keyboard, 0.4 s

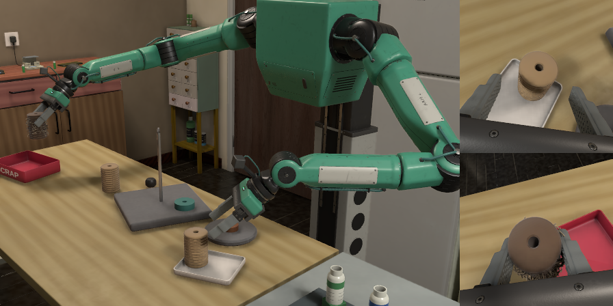R -645 462 1721, -59 65 -48, -62 0 78, 51. L -32 550 1132, -76 64 -1, -2 -1 100, 82. Base. Camera 659, 0 32 95, 100 0 0

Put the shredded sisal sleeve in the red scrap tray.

R> a54 f65 w35 e8 x3
